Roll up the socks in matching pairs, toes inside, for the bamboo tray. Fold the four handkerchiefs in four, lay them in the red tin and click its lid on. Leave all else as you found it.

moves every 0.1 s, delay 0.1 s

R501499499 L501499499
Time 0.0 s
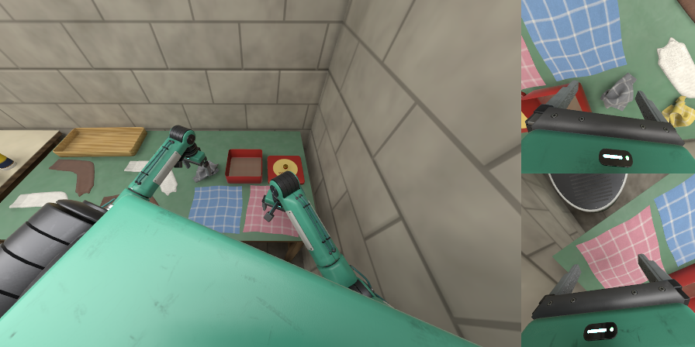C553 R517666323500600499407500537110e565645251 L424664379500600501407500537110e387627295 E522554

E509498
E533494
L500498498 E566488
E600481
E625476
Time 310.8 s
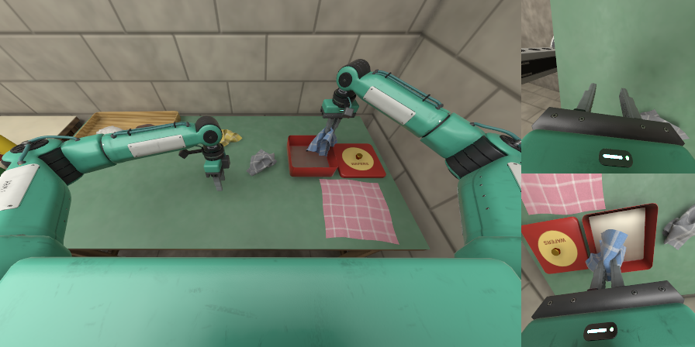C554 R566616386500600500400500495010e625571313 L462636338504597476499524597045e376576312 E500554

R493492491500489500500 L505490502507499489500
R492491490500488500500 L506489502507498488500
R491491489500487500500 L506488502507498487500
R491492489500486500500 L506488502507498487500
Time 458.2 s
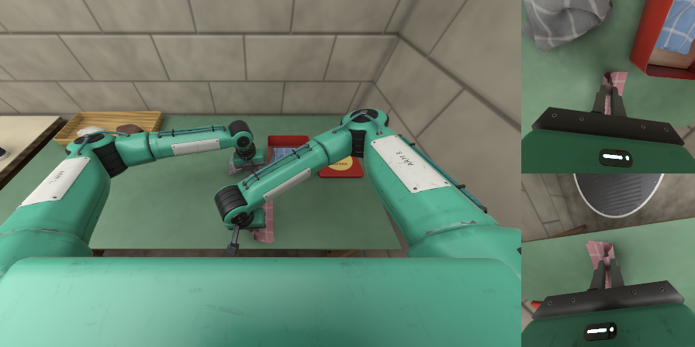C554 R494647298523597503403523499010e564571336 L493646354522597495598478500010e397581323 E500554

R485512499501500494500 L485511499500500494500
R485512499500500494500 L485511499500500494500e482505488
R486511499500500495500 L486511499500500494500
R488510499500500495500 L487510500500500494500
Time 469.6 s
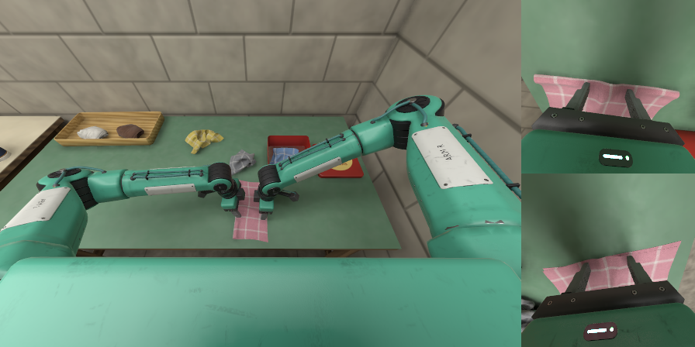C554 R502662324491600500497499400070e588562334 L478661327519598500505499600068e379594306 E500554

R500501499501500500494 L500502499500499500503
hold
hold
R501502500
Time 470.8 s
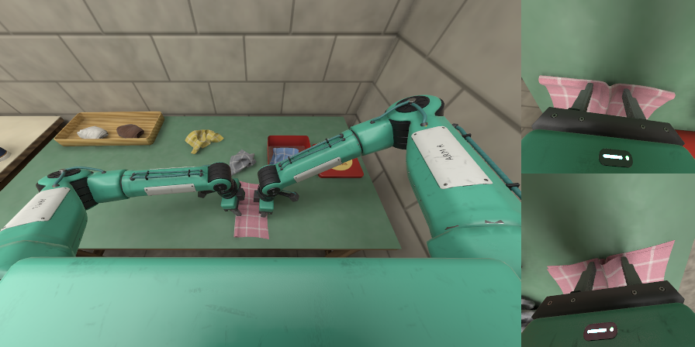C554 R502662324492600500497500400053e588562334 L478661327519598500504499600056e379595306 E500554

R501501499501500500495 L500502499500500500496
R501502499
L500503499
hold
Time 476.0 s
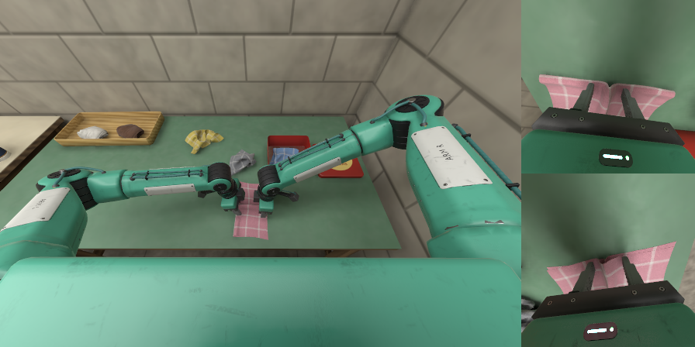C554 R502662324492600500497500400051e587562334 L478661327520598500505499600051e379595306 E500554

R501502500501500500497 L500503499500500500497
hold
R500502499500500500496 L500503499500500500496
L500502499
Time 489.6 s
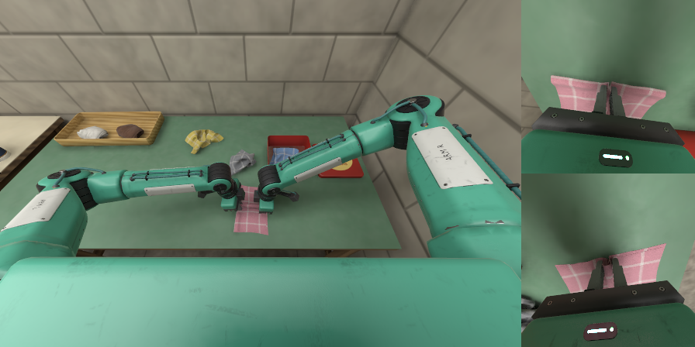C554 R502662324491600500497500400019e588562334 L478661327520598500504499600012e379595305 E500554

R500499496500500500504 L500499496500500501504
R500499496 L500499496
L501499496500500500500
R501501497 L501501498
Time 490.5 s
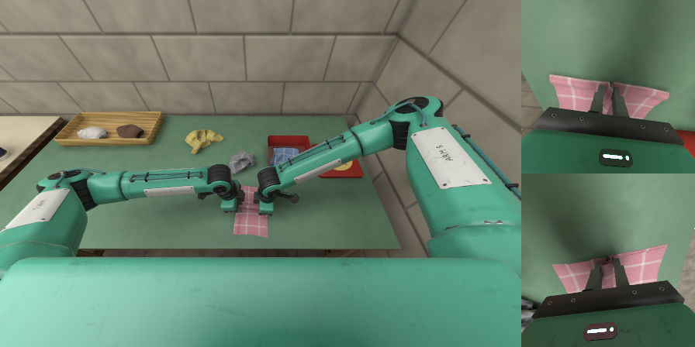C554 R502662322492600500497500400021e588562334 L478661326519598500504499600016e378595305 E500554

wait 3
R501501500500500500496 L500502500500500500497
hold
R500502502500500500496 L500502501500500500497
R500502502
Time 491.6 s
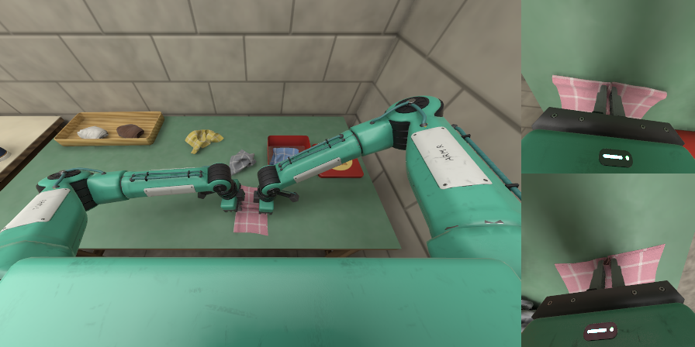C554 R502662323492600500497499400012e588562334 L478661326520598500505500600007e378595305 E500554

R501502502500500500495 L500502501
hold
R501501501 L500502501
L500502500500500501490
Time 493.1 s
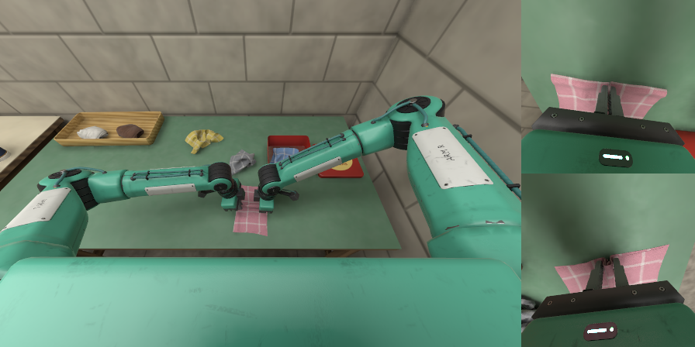C554 R502662324491600500497499400020e588562334 L478661327519598499505500600003e379595306 E500554

R500495499500500500505
R500496498500500500506
R500498497500500500503
R500499496
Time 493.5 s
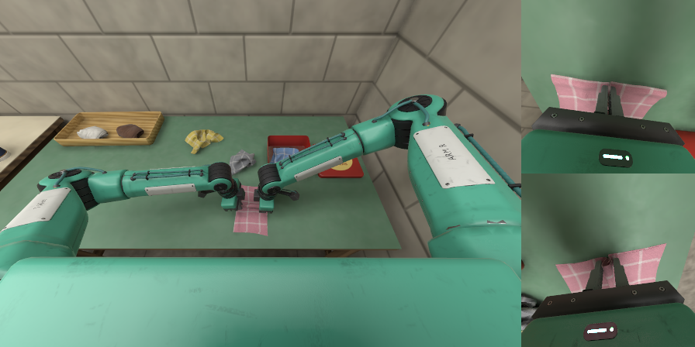C554 R502661324491600500497500400019e588561334 L478661327519598499505500600003e379595306 E500554

R500500496
R500502497
R500504499
hold
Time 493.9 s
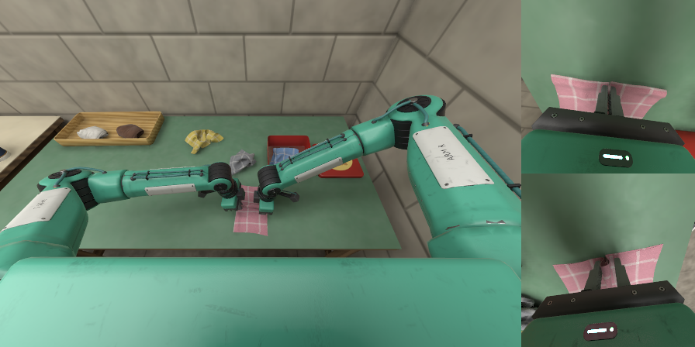C554 R502661322492600500497500400024e588562334 L478661327519598499505500600003e379595306 E500554

hold
R501500499
hold
hold
R500500499
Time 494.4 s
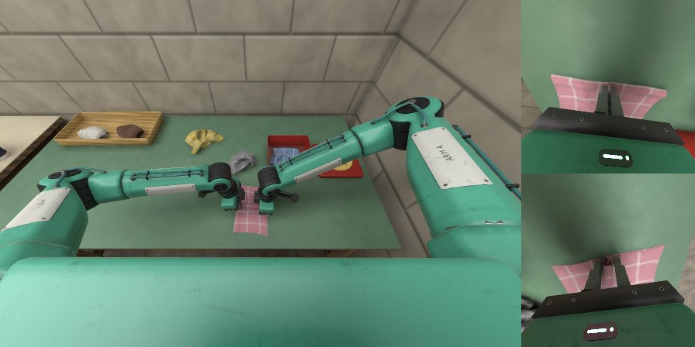C554 R502662323491600500497500400024e588563334 L478661327519598499505500600003e379595306 E500554

R500501499
hold
R500502499
hold
R500501499500500500496
R500502500
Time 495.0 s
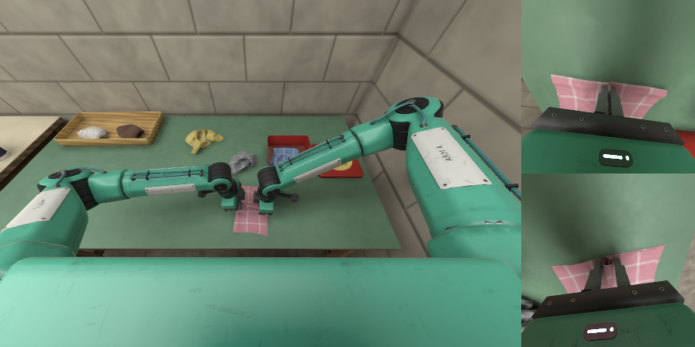C554 R502662323492600500497500400024e588563334 L478661327519598499505500600003e379595306 E500554

R501502502500500500496
R501501502
R501501503500501500495
R501502503
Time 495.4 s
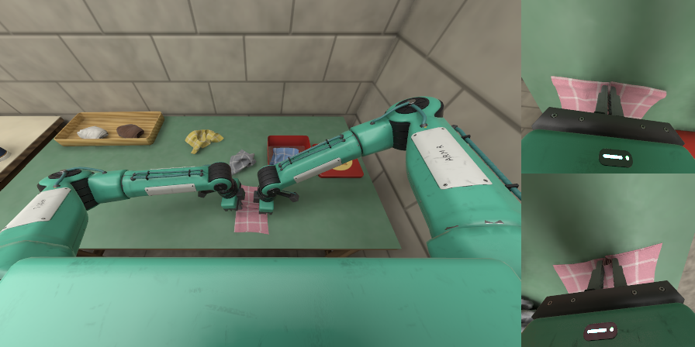C554 R502662323492600500497499400016e588563334 L478661327519598500505500600003e379595306 E500554

R500502502501500501497
R500502502
R501501502500500500495
R501501502500500500495
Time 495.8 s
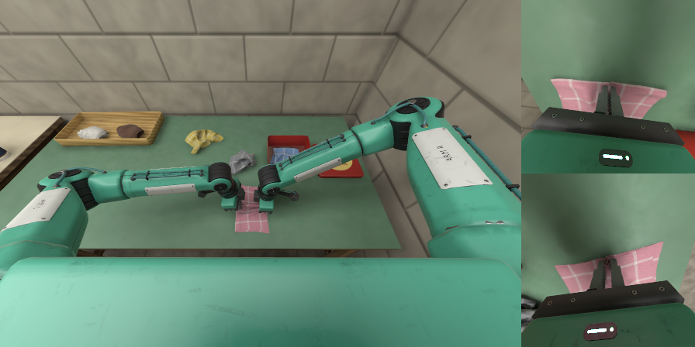C554 R502662324491600500497500400011e588563334 L478661327519598500505500600003e379595306 E500554

R500502502500500500495
R500502501500500500495
R501501500
hold
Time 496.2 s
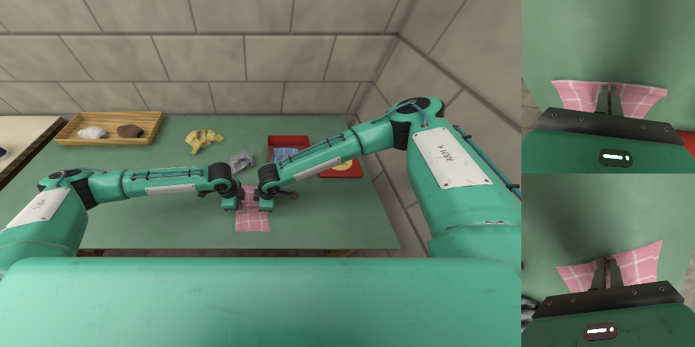C554 R502662325491600500497499400009e588563334 L478661327519598500505500600003e379595306 E500554

hold
R500502500
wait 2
R500502499501500500510
R500502498501500500507
R500502497
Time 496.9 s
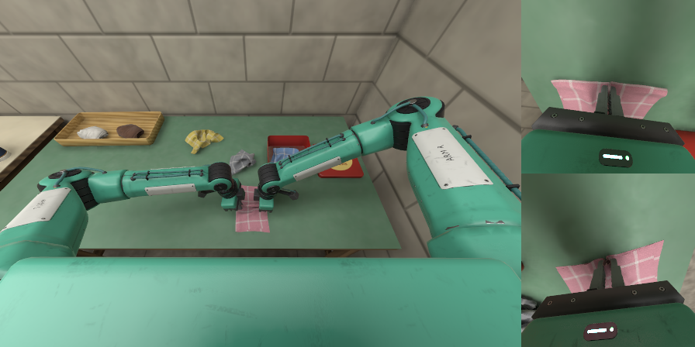C554 R502662325492600500497500400018e588563334 L478661327519598500505500600003e379595306 E500554

R501502497500500500503
R501502496
hold
R500500497
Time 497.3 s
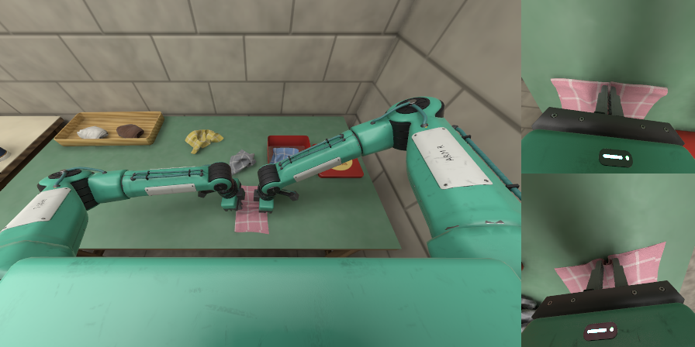C554 R502662324492600500497500400018e588563334 L478661327519598499505500600003e379595306 E500554

R500498498
R500497499
R500496500500500501500
R497497500500500502500 L500502499500500498500
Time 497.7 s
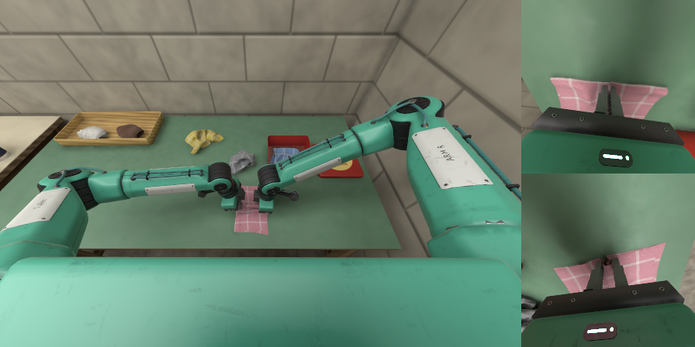C554 R502662324492600500497500400019e588562334 L478661327519598499505500600003e379595306 E500554

R493499500501501504500 L500502499500500497500
R491500500501501505500 L500502499500500497500
R492500500500501505500 L500502499500499497500
R492500501500501505500 L501502499499499497500
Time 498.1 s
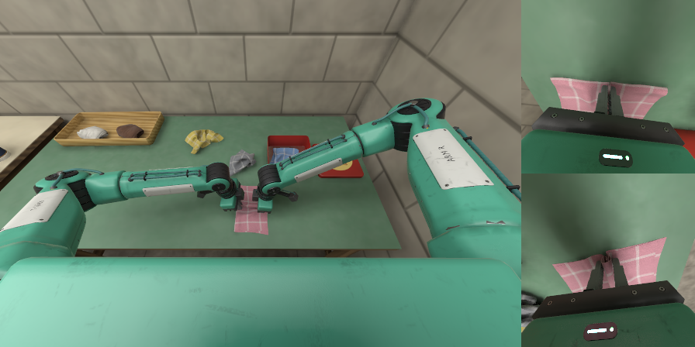C554 R500661324487599501496500400019e589564334 L478661327522598499505499600003e377595304 E500554

R493501501501501505500 L501502499499500497500
R496501500501501503500
R498501499
R500501499 L500502499
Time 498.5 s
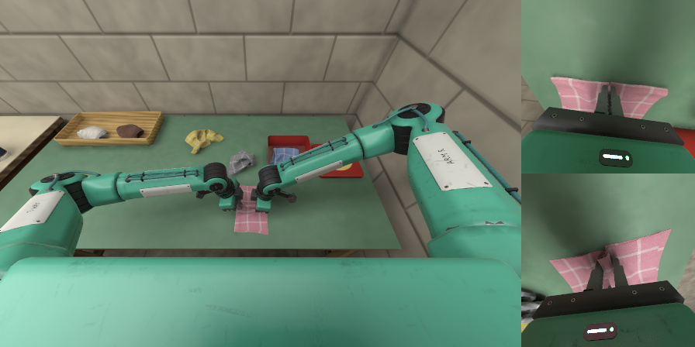C554 R497662325481598502494501400019e590566333 L478661327526597499504500600003e376595303 E500554

hold
hold
hold
R500500500500500500495
hold
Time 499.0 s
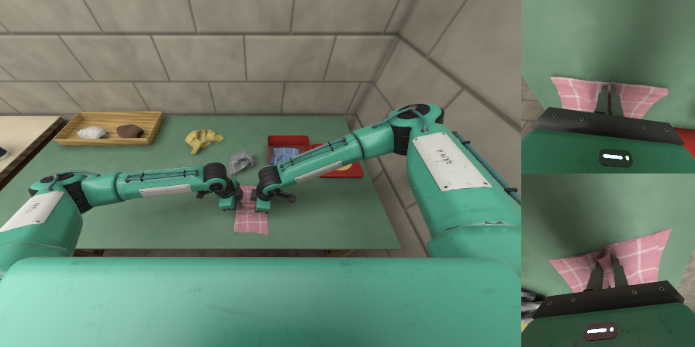C554 R496662325481598502494500400019e590566333 L478661327526597499504500600003e376595303 E500554

hold
hold
R501500499500500500496
hold
R500500499500500500497
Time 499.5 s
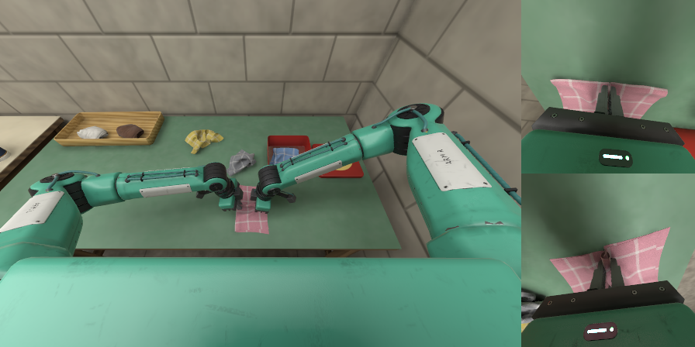C554 R496662325481598501494500400011e590566333 L478661327526597499504500600003e376595303 E500554

R500500499
R500500499500500500495
hold
hold
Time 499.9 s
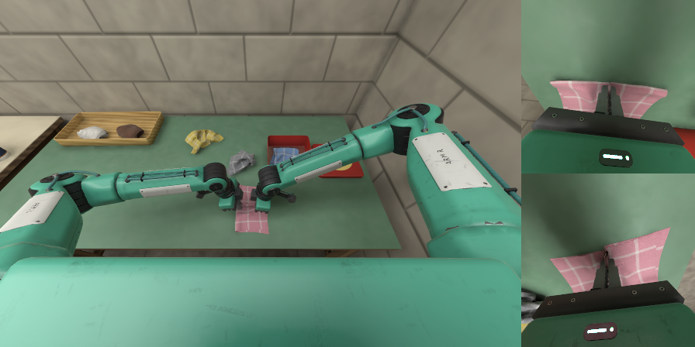C554 R496662325481598501494500400003e590566333 L478661327526597499504500600003e376595303 E500554

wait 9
R501496499 L500498499
R501491499 L500493499
R501487500 L501488499
R501484500 L500484499
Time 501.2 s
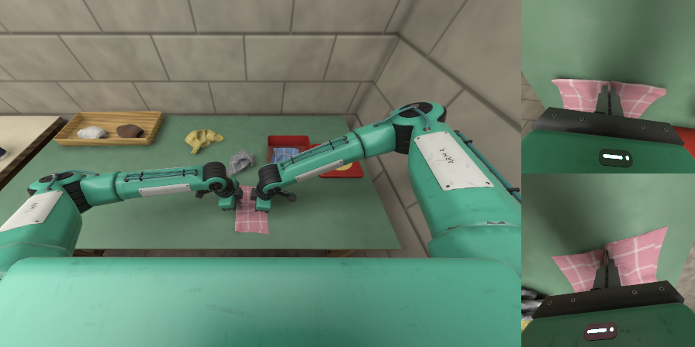C554 R497660324481598501494500400003e590565333 L478659327526597499504500600003e376595303 E500554

R501482499e503486501 L500482499
R501482499e503485501 L500481500
R502480501 L501479500500500500500
R503477502 L502477501
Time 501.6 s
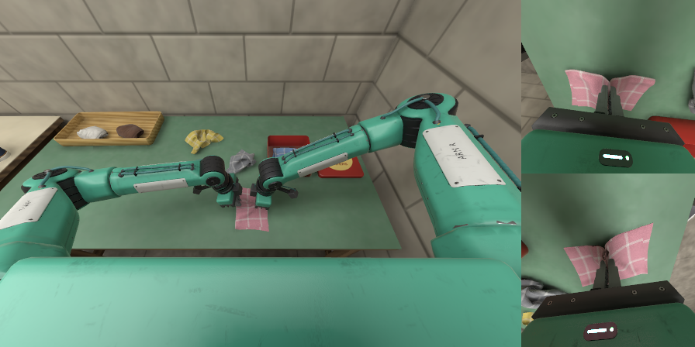C554 R497654325481598502494500400003e591560333 L478653327526597499504500600003e375592304 E500554

R505473503500499499500 L504474502500499499500
R506471503500498499500 L505471503
R507469505500498499500 L506469504500499499500
R508469506500498499500 L507469505500498499500
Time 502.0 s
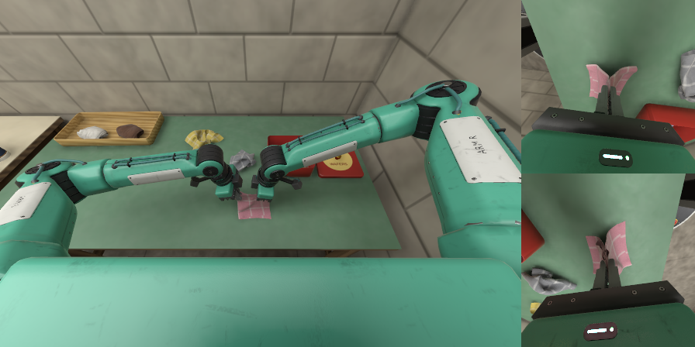C554 R498643326482598501495500400003e594553332 L479642328527596499503500600003e375588306 E500554

R509469507500498499500e510477495 L507469505
R508470506500498499500e508478495 L506471505500498500500e505485511
R507473505500498499500 L506473505
R507475505500498499500 L505475505500499499500
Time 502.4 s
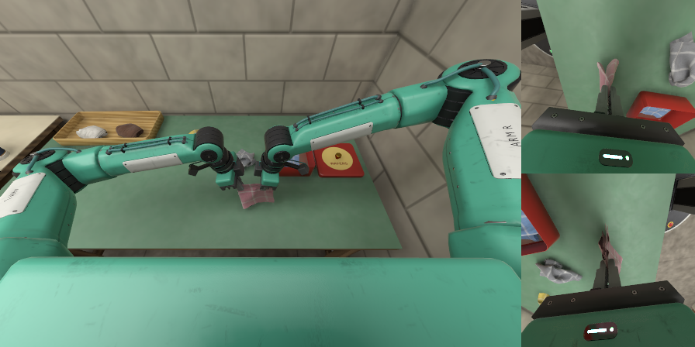C554 R501628330483599501499501400003e598543330 L482628331529596500500500600003e377583310 E500554

R506482504 L505482503500499499500
R504486503500499499500 L503487502
R503493501 L501493501
hold
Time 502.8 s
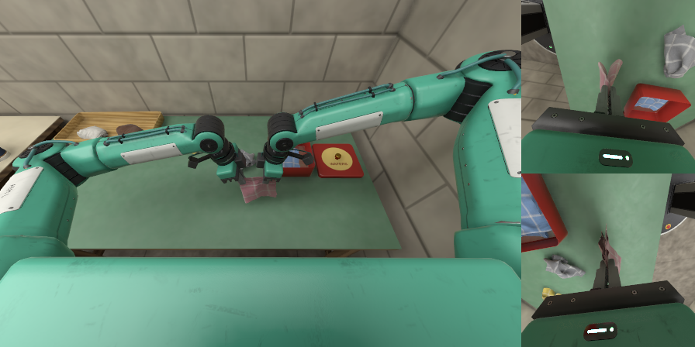C554 R503622332484599500501500400003e601539329 L484621332530595500499500600003e378579313 E500554

hold
hold
L500500499
R503500499 L502500499 B500502500
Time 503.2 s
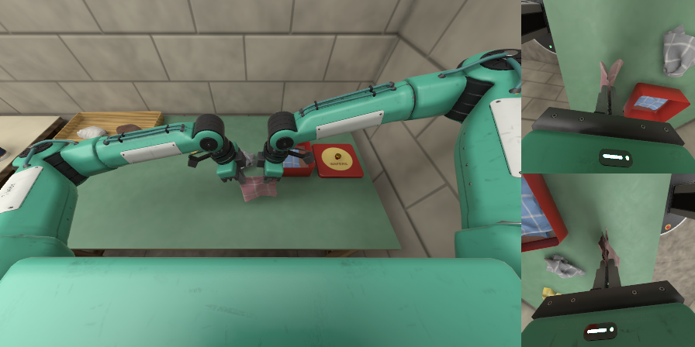C554 R503621332484599500501500400003e601538329 L484621332530595500499500600003e378579313 E500554

R506500499 L505500499 B500505500
R509500499 L508500499 B500509500
R511500499 L510500499 B500511500
R513499499 L511500499 B500513500
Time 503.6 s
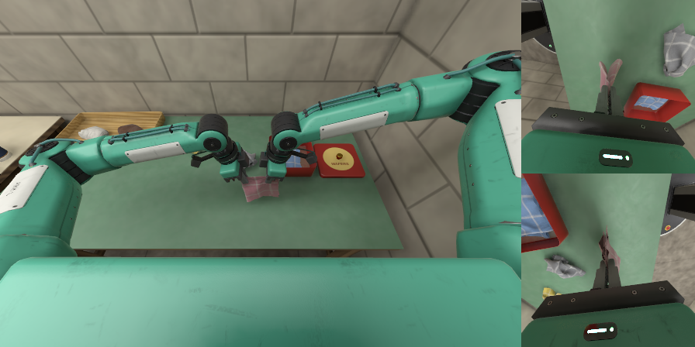C554 R506621332484599500501500400003e603539328 L487621332530596500499500600003e381579314 E500554

R513499499 L512500499 B500513500
R513500499 L512500499 B500513500
R511500499e509497495 L510500499 B500511500
R509500499 L507500499 B500508500
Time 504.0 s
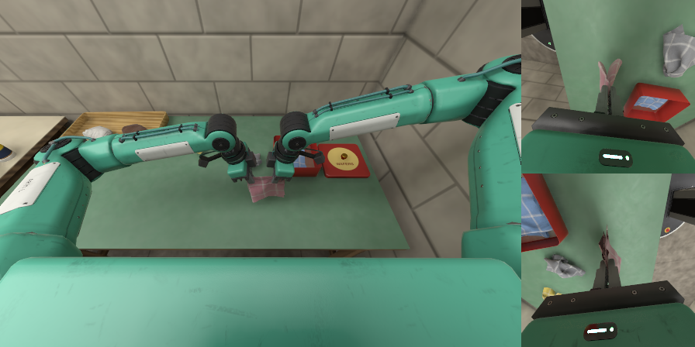C554 R511621332484599500501500400003e609539325 L492620333530596500499500600003e386580317 E500554

L504500499
R503499499
hold
hold
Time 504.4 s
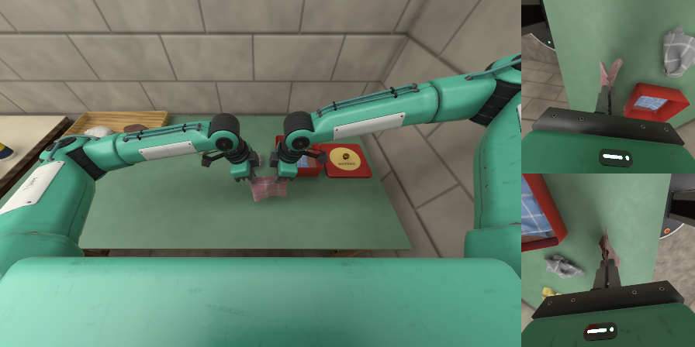C554 R513621332484599500501500400003e610538324 L494620333530595500499500600003e387580318 E500554

hold
hold
R500499499 L500499499
R502499500 L502499500
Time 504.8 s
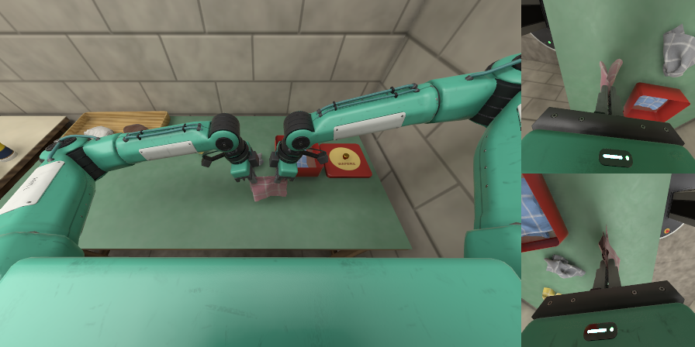C554 R513621332484599500501500400003e610538324 L494620333530595500499500600003e387580318 E500554

R508499503498500500500 L508500502498500500500
R516500506496500500500 L515500505496500500500
R523501509494500500500 L522500509494500500500
R528501511493500500500 L527500511493500500500
